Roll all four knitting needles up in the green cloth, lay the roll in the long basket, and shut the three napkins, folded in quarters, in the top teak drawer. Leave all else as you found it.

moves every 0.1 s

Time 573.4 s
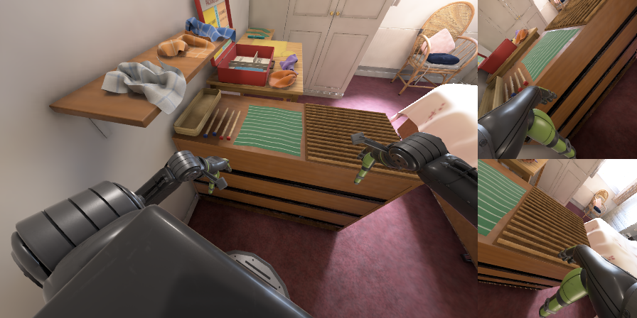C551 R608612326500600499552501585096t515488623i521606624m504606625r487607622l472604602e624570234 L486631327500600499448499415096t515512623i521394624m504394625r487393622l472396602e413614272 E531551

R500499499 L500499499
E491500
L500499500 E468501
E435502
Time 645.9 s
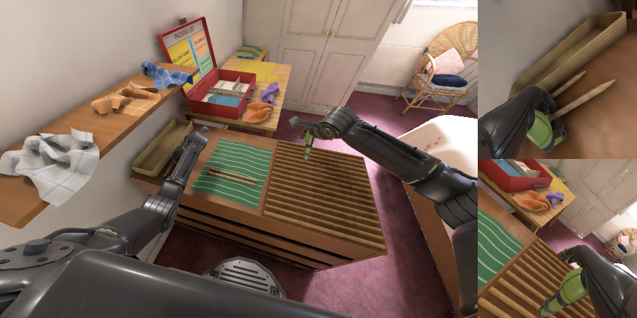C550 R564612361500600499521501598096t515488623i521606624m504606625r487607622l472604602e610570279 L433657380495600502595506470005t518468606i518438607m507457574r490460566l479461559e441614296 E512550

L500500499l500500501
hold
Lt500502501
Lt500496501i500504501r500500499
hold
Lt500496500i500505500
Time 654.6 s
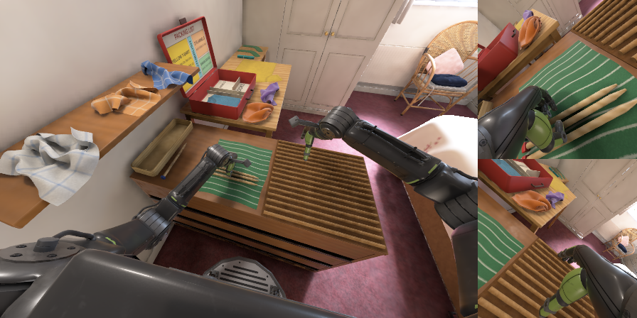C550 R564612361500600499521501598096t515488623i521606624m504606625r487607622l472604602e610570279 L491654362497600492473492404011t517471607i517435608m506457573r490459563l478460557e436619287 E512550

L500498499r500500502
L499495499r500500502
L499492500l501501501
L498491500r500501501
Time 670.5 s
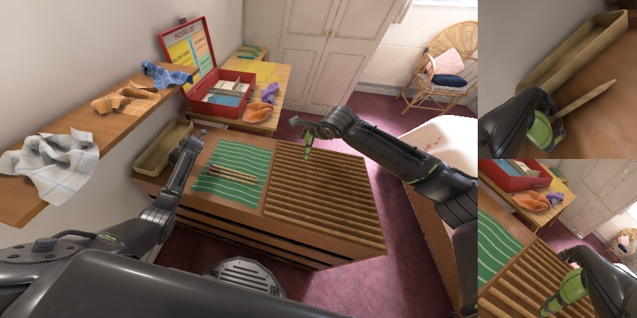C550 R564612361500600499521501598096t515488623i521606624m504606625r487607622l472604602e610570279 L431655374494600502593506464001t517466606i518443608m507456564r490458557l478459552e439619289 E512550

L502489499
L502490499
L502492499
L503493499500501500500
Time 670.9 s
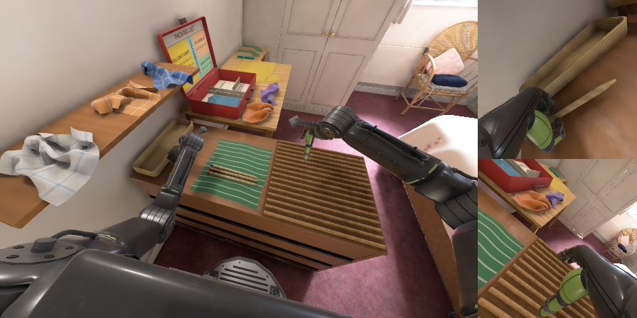C550 R564612361500600499521501598096t515488623i521606624m504606625r487607622l472604602e610570279 L432651373494600502593506464001t517466606i518443608m507456564r490458557l478459552e439618290 E512550

L505493498500502499500
L508494496500504499500
L510495495500506500500
L513495495499508500500
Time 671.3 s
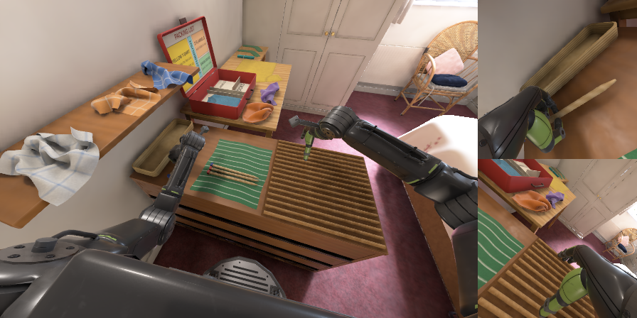C550 R564612361500600499521501598096t515488623i521606624m504606625r487607622l472604602e610570279 L434649373495600502591505459001t517466606i518443608m507456564r490458557l478459552e439619288 E512550

L515495495499509499500
L517495494499510499500
L519495493499512499500
L520495493499513499500
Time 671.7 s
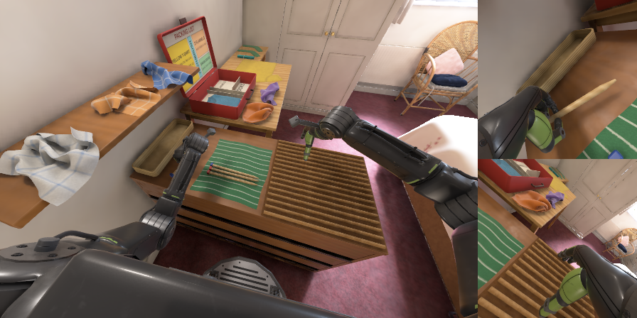C550 R564612361500600499521501598096t515488623i521606624m504606625r487607622l472604602e610570279 L442647370497600501583503444001t517466606i518443608m507456564r490458557l478459552e440620286 E512550

L520496493500513499500
L520496493500513498500e496503494
L520497492499514499500
L520497493499514499500
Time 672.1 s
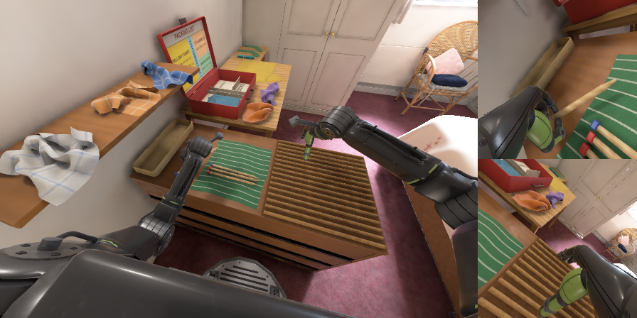C550 R564612361500600499521501598096t515488623i521606624m504606625r487607622l472604602e610570279 L451646367498600501570502429001t517466606i518443608m507456564r490458557l478459552e438622283 E512550

L520497493499513499500
L518498494500512499500
L517499494500512499500
L516499494500513500500
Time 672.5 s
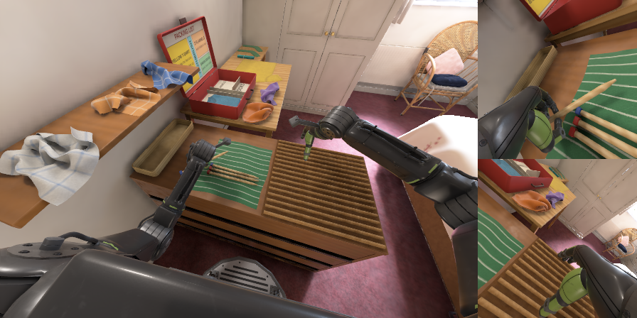C550 R564612361500600499521501598096t515488623i521606624m504606625r487607622l472604602e610570279 L460645365500600500555500417001t517466606i518443608m507456564r490458557l478459552e438623281 E512550

L517499494500513500500
L517499494500513500500
L517499493500514499500
L518499493501516499500
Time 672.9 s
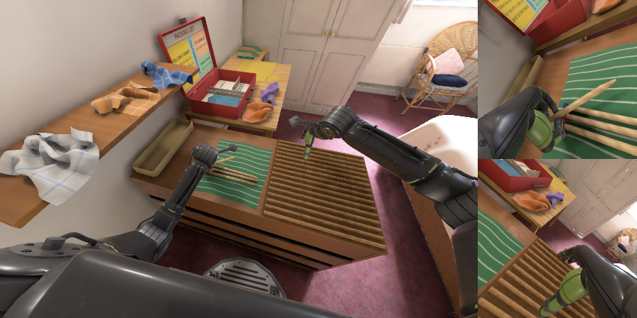C550 R564612361500600499521501598096t515488623i521606624m504606625r487607622l472604602e610570279 L467645362500600500537500407001t517466606i518443608m507456564r490458557l478459552e437623279 E512550

L518499494501516500500
L518500493500516500500
L518500493500516500500e492498500
L518501494501516500500
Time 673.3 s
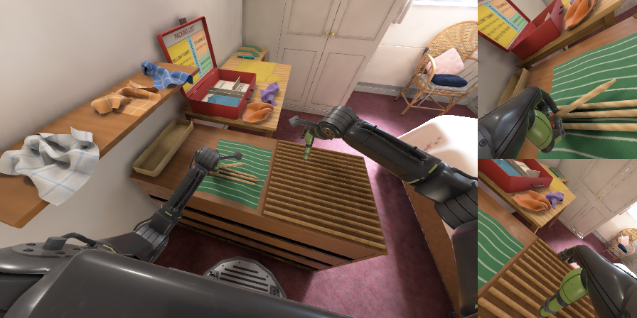C550 R564612361500600499521501598096t515488623i521606624m504606625r487607622l472604602e610570279 L475645360499600501513501401001t517466606i518443608m507456564r490458557l478459552e434623278 E512550

L517500494501516500500
L516500494500515499500
L515500494500514499500
L514501495500513500500
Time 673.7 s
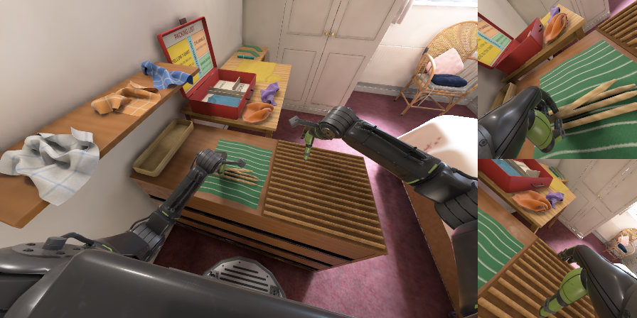C550 R564612361500600499521501598096t515488623i521606624m504606625r487607622l472604602e610570279 L483646357500600501490501400001t517466606i518443608m507456564r490458557l478459552e432623278 E512550

L513501495500512500500
L511500496501510500500
L509500496501508500500
L507501497500506499500
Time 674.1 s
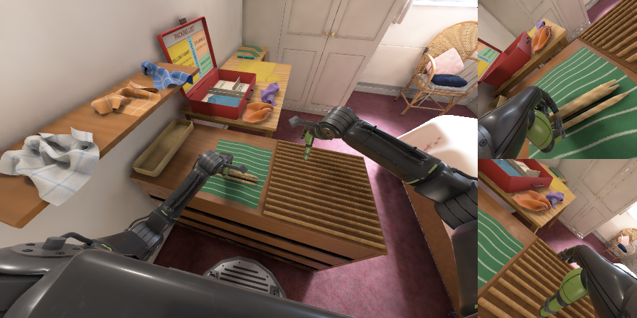C550 R564612361500600499521501598096t515488623i521606624m504606625r487607622l472604602e610570279 L488647356500600502475502403001t517466606i518443608m507456564r490458557l478459552e431622279 E512550

L504501498500505499500
L502503499500503500500
L502504499
L502506499499501500500
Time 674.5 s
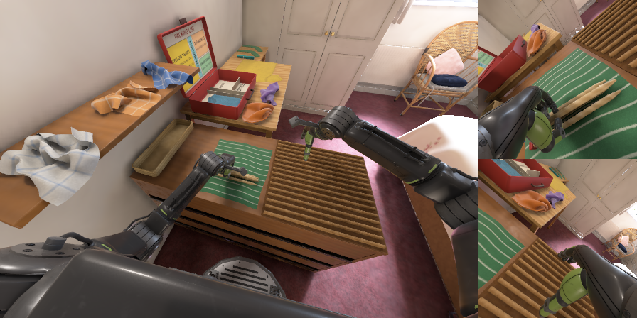C550 R564612361500600499521501598096t515488623i521606624m504606625r487607622l472604602e610570279 L489649355500600502470502405001t517466606i518443608m507456564r490458557l478459552e431622279 E512550

L501507499
L500506499
L500505499499500500500
L500503499
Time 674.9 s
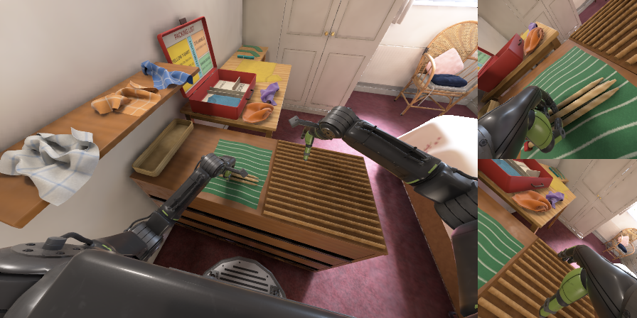C550 R564612361500600499521501598096t515488623i521606624m504606625r487607622l472604602e610570279 L490652355500600500469500405001t517466606i518443608m507456564r490458557l478459552e431623279 E512550

hold
hold
hold
L499500499t501493496i502508496m500500501r500500501l501501501
L499501500t501492496i502509495
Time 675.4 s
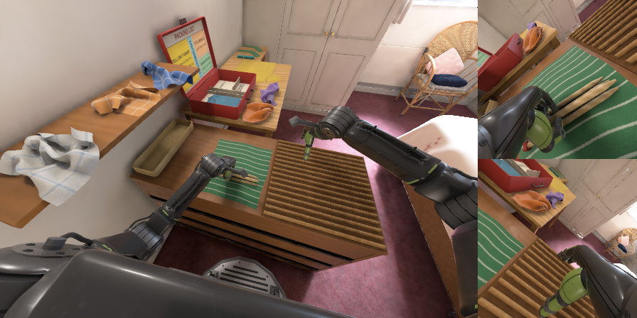C550 R564612361500600499521501598096t515488623i521606624m504606625r487607622l472604602e610570279 L490652355500600500469500405001t517466606i519444608m507456565r490458558l478459552e431623278 E512550

L499501500t500497499i500503499r499500500l500499500
Lt500502500i499498500m500500499r500500499l499499499
L500499499t500502500i499498500
hold
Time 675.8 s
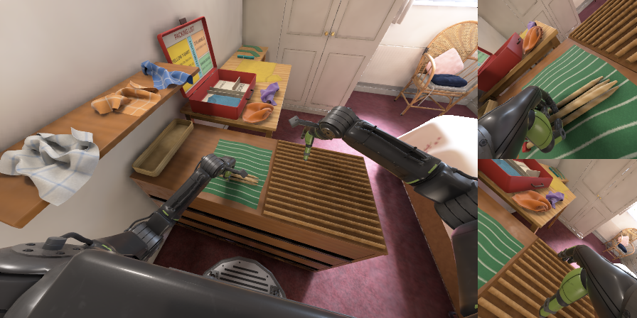C550 R564612361500600499521501598096t515488623i521606624m504606625r487607622l472604602e610570279 L490653355500600500469500405003t517467606i518442608m507456565r490458558l478458552e431623278 E512550

hold
Lt500506501i499493500m500500501r500500501l501500501
Lt500504500m500501505r500500503l500500502
Lt500502500m500501507r500501504l501502504
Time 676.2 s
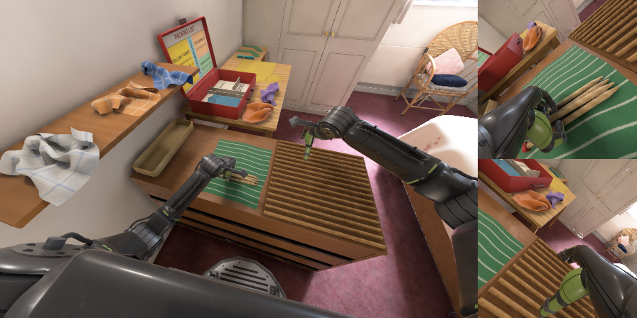C550 R564612361500600499521501598096t515488623i521606624m504606625r487607622l472604602e610570279 L490653355500600500469500405010t517472606i518436608m507456566r490458559l478458553e431623278 E512550

Lm499500506l500501503
L499498499t500501500i500498499m499500505r500500502
L498494499r500500502l500500502
L495489499t500503500i500498500m500500502r500500502
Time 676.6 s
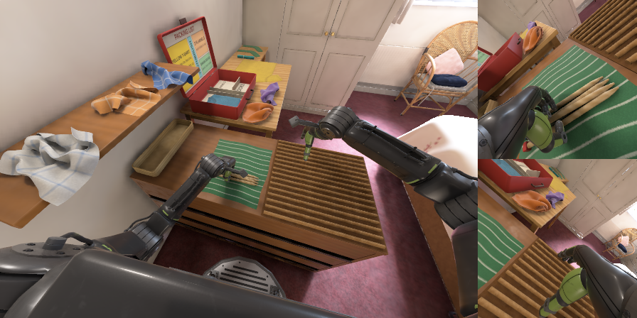C550 R564612361500600499521501598096t515488623i521606624m504606625r487607622l472604602e610570279 L490652355500600500469500405012t517472606i517434607m506457574r490459562l478460556e431623279 E512550

L493482498t500502500r500500502
L491478498t500503500i500497500r500500502l501500501
L491478498
L493482498r500501501
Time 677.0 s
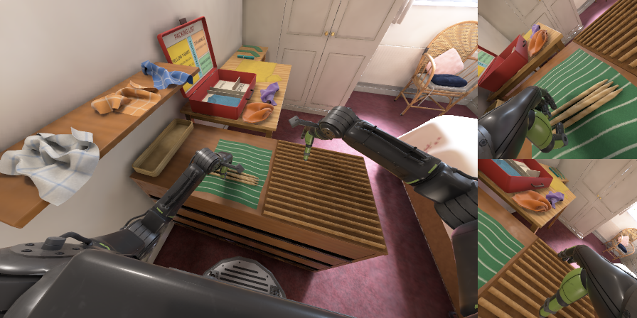C550 R564612361500600499521501598096t515488623i521606624m504606625r487607622l472604602e610570279 L486644355500600500469500405017t517476606i517431608m506457574r490459565l479460558e428621280 E512550

L496490499r500501501l500501501
L499496500500500501500
hold
L500499499
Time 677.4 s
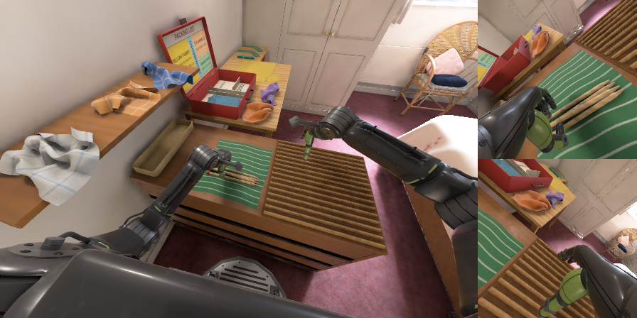C550 R564612361500600499521501598096t515488623i521606624m504606625r487607622l472604602e610570279 L485641355499600500469500405017t517476606i517430608m506457574r490460566l478461559e428621281 E512550

hold
Lt500502504i499497506m500500504r500500501
Lt500511513i499486515m499497520r499501514l501502506
Lt502524517i501473516m498476542r498489539l501499526
Lt498531511i503471508m498445543r497460552l497476546
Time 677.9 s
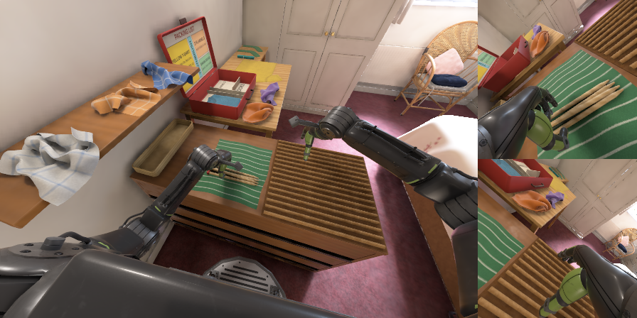C550 R564612361500600499521501598096t515488623i521606624m504606625r487607622l472604602e610570279 L485641354499600500469500405041t518489620i516413624m505452599r490461585l480464570e428621281 E512550

Lt498523503m499449526r498436537l492440536
Lt497511499i503493499m500465507r500453515l493440513
Lt499504499m500484500r501477500l497466497
Lr500489498l500489496
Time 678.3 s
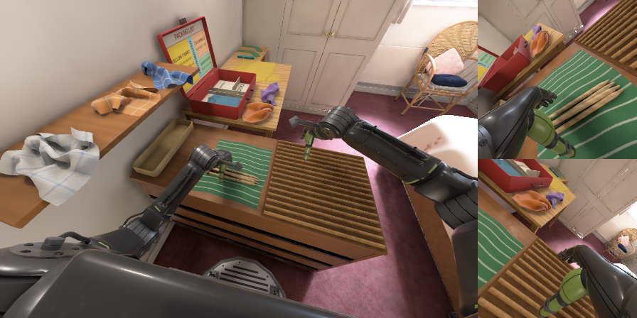C550 R564612361500600499521501598096t515488623i521606624m504606625r487607622l472604602e610570279 L485642354499600500469500405096t515511623i520394624m504397626r488401623l472401605e428621281 E512550

Ll500496498
Rt500501500i500499500m500499500r500499500l500499500 Lt500497501i500503501m500502500r500498499l500498499
R495501496t500505501i500498501r500497500l500498501 L498499499t500497501m500503500r500502500
R487505491t500519504i500489503m500492500r500494500l500496502 L495499497500501499500t500497501i500501500m500501500r500501500l500499499
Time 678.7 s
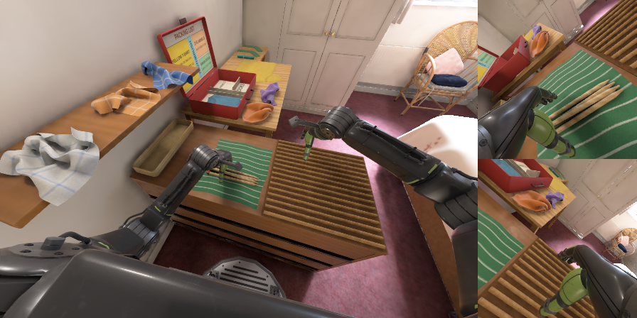C550 R564612361500600499521501598096t515490624i521604625m504606625r488605622l472603603e610570279 L485641354499600500469500405096t515510624i521397625m504396625r488395622l472397603e428621281 E512550

R480510487501500501500t500504501i500495501m500495500l500498501 L491500496501502499500t500496501i500502501r500505500l500503501
R476512485t500500499i500499500m500501500r500495500l500497502 L489500495501502499500t500489502i500505501m500502500r500507500l500504502
R473513483501499501500t500507500i500498500m500500501r500496500l500497502 L488500495500501499500t500494500i500506500m500505500r500505500l500501501
R470514481t500502499i500497499m500495500r500496500l500500501 L487500495500501498500m500506500r500504500l500504502
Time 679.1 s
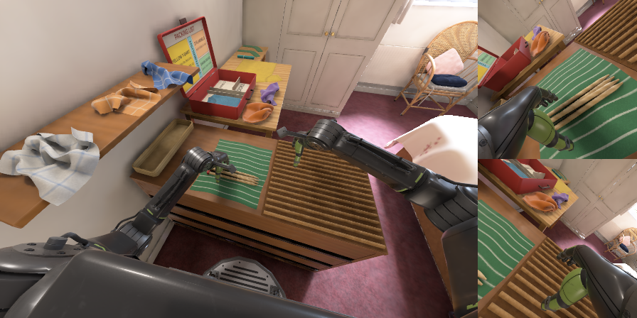C550 R555617356499600500521500598089t515497625i521599626m504603625r488599622l472600605e608574280 L482642353501600501467501406088t515502625i521401626m504397625r488401622l472400605e423621278 E512550

R469515479501499501500t500502500m500490500r500495500l500497501 L486499494500502499500t500499499i500503499m500505500r500505500l501505503
R467516479t500500499i500498499m500496499r500495500l501496502 L486500493500502499500t500497500i500505500m500506500l500502501
R467518479501500501500t500503500i500495500m500496500r500495500l500495502 L486500494501502498500t500495500i500506500m500505500r500505500l500502501
R466518479t500504500i500494500m500495500r500495500l500496502e485514506 L486501494t500495500i501506500m500506500r500505500l500505502
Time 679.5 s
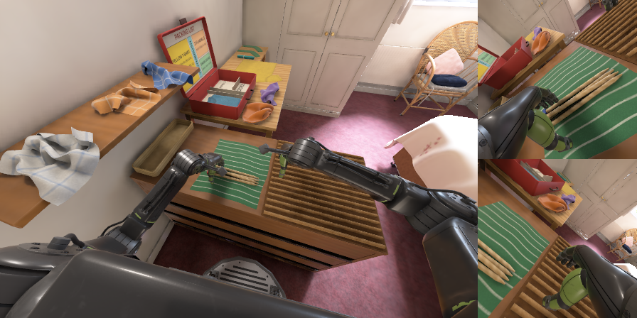C550 R541624347498600502520499598078t515502625i521594625m504595625r488593622l473594607e602581281 L476642351503600501465502406078t515499624i520407625m504405625r488406622l472405607e417620274 E512550

R467517479501499501500t500504500i500494500r500495500 L486500494500502499500t500496500i501506500m500505500r500505500
R469517479501499501500t500504500i500494500m500495500r500495500l500495501 L486500494500502499500t500495500i500505500m500505500r500505500l500504502
R472517481501499501500t500504500i500494500m500495500r500495500l500495501 L487500494500502499500t500495500i500505500m500505500r500505500l500505501
R475516483t500504500i500494500m500495500r500495500l500498500 L489500494t500496500i500505500m500505500r500505500l500505500
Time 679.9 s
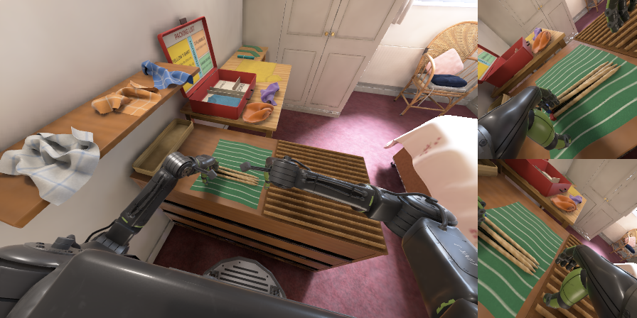C550 R528632338496600503519497598066t515506625i521586625m504588625r488586622l473586610e595588283 L470643349505600501462503407065t515493624i521414625m504411625r488413622l472411609e411618270 E512550

R477515485t500504500i500494500m500495500r500495500l499501499 L491501495500501499500t500496500i500506500m500505500r500505500l500502500
R481514487501499500500t500504500i500495500m500495500r500495500l499502498 L493501495501502499500t500496500i500505500m500505500r500505500l500500499
R486513490t500504500m500495500r500496500l499498498 L494501495t500496500m500505500r500505500l499502498
R489512492t500504500i500497500m500495500r500496500l500496498e492506501 L495502496500501500500t500496500i500503500m500505500r499504500l499503498
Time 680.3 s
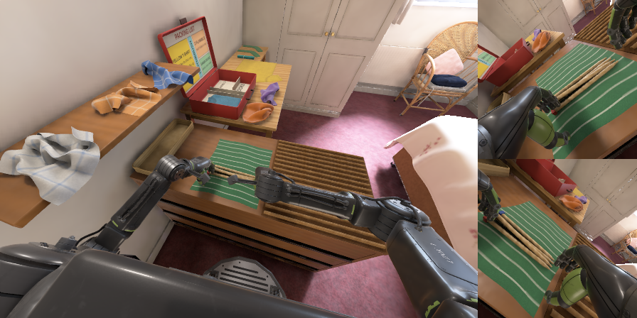C550 R518639332496600505518496598053t515512625i521578625m504581625r488579622l473582610e589593283 L466643346506600502460504408053t515488624i521421625m504419625r488420622l473419611e407617267 E512550

R490512492t500504500m500495500 L496505496t500496500m500505500
R491512493t500501500i500499500m500499500r500497500l500497500 L496506496500501500500m500501500r500503500l500502499
R492512493500499501500t501511498i500494499m500497499 L497506496t500487498i500507499m500503499
R492512494t500505500i500497500m500497500r500497500l500497500 L497507496500501501500t500496500i500503500m500504500r500503500l500502500
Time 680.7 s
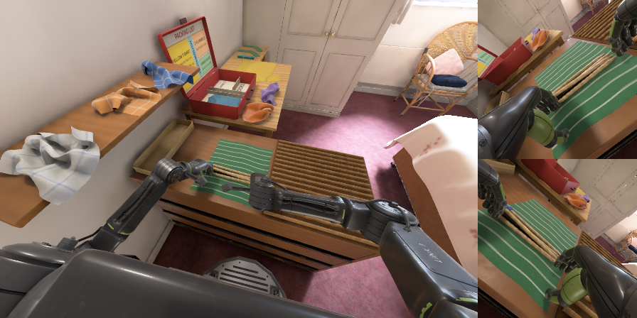C550 R514644330496600504518496598047t515515625i521577625m504577625r488576622l473578609e586596283 L464646345506600501459504409045t515484624i521424625m504422625r487424622l473422609e405617264 E512550

R493511495t500502500i500499500m500499500 L497507496500501501500t500495500i500502500m500503500
R495509495t500508499i500496500m500497500r500497500l500497500 L498507497500501500500t501487497i500507499m500505499r500503500l500503500
R496507495t500499500i500501500m499500500 L498506498t500498500i500501500m500501500l500502500
R496506496500499500500t500510498i500495499m500497499 L499504498500501500500t500492499i500505500m500503500
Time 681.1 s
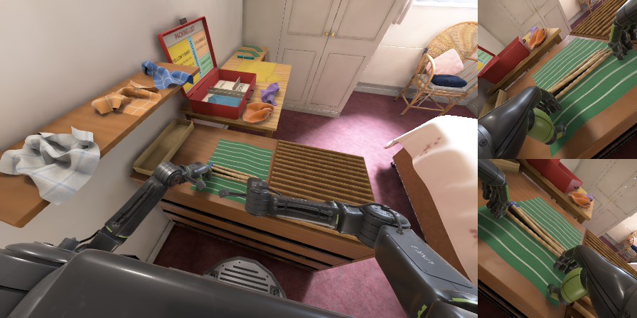C550 R511649328495600504517497598034t516524624i521572625m504574625r488573622l473575609e584599282 L463650344506600501458503410026t516471623i521431624m504428624r487427622l472425609e404616263 E512550

R497503498t500499500i500501500m500499500 L499502498t499508502i500497501m500500501
R500501499t500508499i500496500m500498500
Rt499495502i500501501
R501499499t500495501
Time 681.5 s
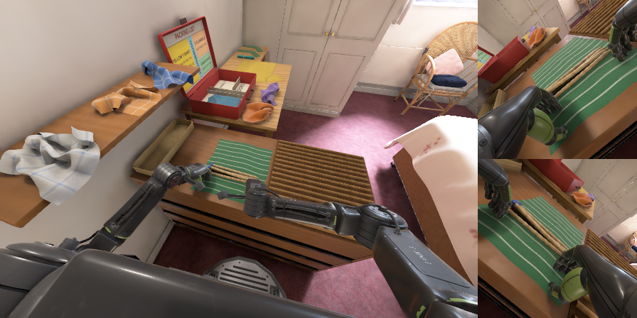C550 R510651327495600504516497599028t515528624i521570625m504572625r488572622l473574609e583600282 L462651344506600501457503410034t515478624i521428625m504428625r487428622l472425609e404616262 E512550

Rt500494501
Ri500501500
hold
R501498499 L502498499
hold
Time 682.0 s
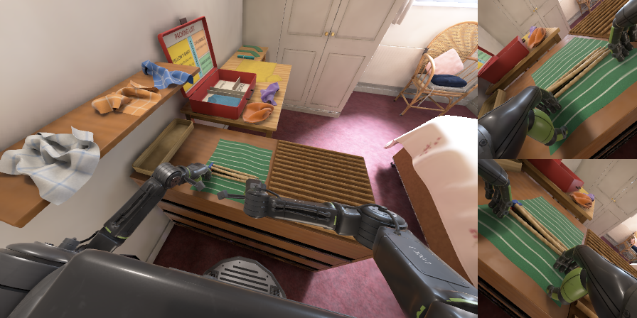C550 R510650327495600504516497599035t515522624i521572625m504572625r488572622l473574609e583600282 L462650344506600501457503410035t515478625i521428625m504428625r487428622l472425609e404616262 E512550

hold
hold
R500500499 L501500499
R500502500 L502502499
R499503500 L503503499
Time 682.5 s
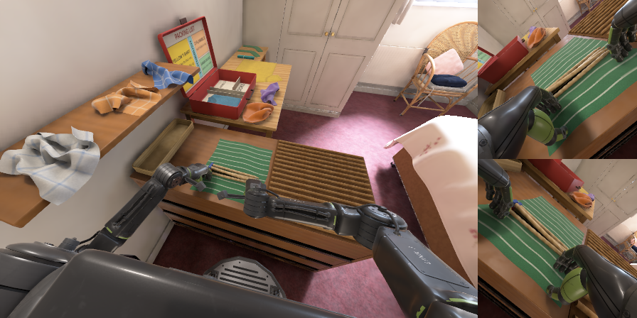C550 R510651327495600504516497599035t515522625i521572625m504572625r488572622l473574609e583600282 L463651344506600501457503410035t515478625i521428625m504428625r488428622l472425609e404616262 E512550

R499503500 L503503498
R499503500 L503502498
R500502500 L502502498
hold
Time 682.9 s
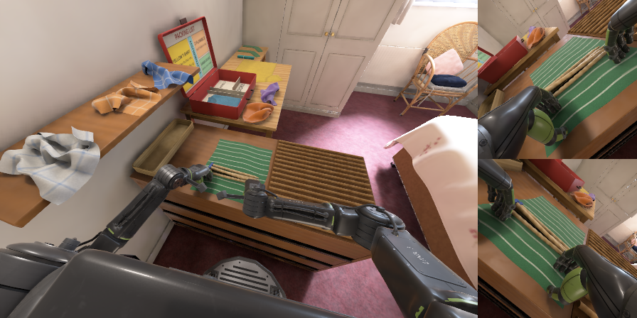C550 R509652328495600504516496599035t515522624i521572625m504572625r488572622l473574609e582600282 L463652344506600501457503410035t515478624i521428625m504428625r488428622l472425609e405617262 E512550

hold
R501501500t500504499i500498499r500494500l500494500 L501501500t501496500i500501500m500501500r500506500l500506500
R501501501t501511498i500495499m500498500 Lt501490498i500504499m500503499
Rt501505499i500498500m500499500r500496500l500496500e499497503 L502500501t501494499i500502500m500502500l500505500
R501500502t501513497i500494499m500496499 L502500501t501487497i500507499m500504499r500502500
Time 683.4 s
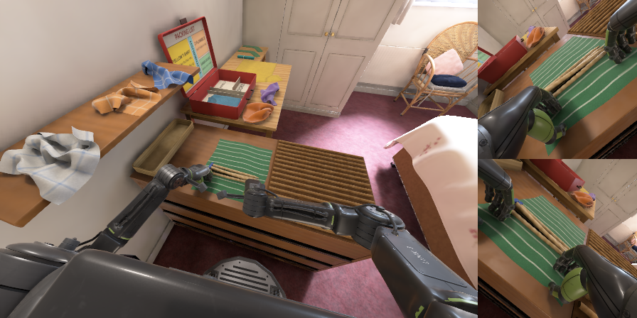C550 R509652328495600504516497599026t515529623i521568625m504571625r488567622l473569609e582600282 L464652344506600501457503410026t515471623i521431625m504430625r488433622l472431609e405617262 E512550

Rt500499501i500498500m500496500 L502500502t500501501i500503500m500504500r500501500
R501499502t499499502i500498501r500498500l500498500 L502499502t500495499i500503499m500502499r500502500l500502500
R501499502i500499501m500497501 L502499501t501483494i499509497m500506498r500503500l500503500
R501500502t500505499i500497500m500498500r500496500l500496500 L502499501t503469486i499516495m500509497r500503500l500503500
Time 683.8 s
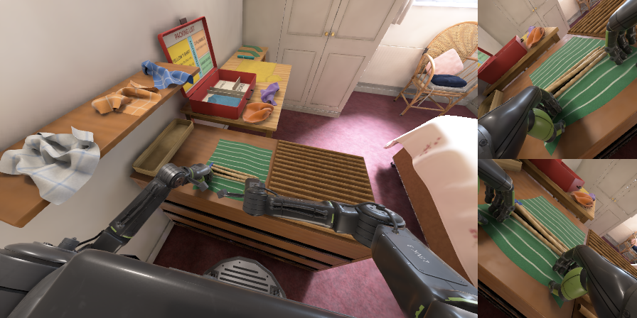C550 R509652329495600504516497599020t515530624i521565625m504566625r488565622l472567609e582599283 L464653345506600501457503410011t516462621i521437623m504435624r488436622l472434609e406617263 E512550

R501500502t502521492i500489496m500494498r500495500l500495500 L501499502i500514496
R502500502t503526490i500487496m500493498 L501499502t498515507i501496503m500500502r500503500l500503500
R501499502t503524489i499487495m501492497 L502498502t499519509m500498504r500502500
R501499502t498487506i500504503m500499502r500498500l500498500 L502498502t499514507i500500502m500500503r500503500l500503500
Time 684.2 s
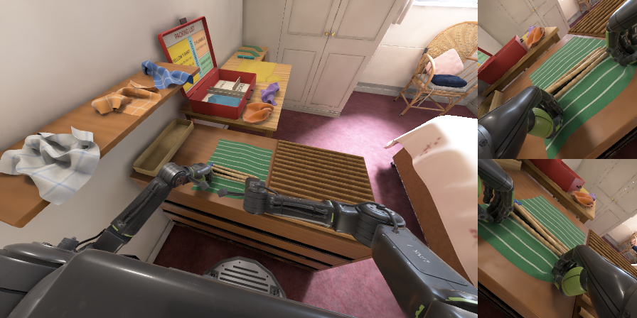C550 R509652330495600504516497599000t517550617i521556623m504560623r488561622l472563609e582599283 L465653346506600501457503410000t515456620i521441624m504440624r488439622l472437609e407617264 E512550

R501499502t499484507i500502502m500500502 Lt500501500i499500500m500499500r500504500l500504500
Rt499488506i500500501m500499502r500497500l500497500 L501500501t501486496i499507498m500503499r500505500l500505500
R501499501t500498501m500501501r500496500l500496500 L502500501t503475490i499512495m500506497
Rt502515494i500492497m500497498r500496500l500496500 Lt504471485i500515493m500509496
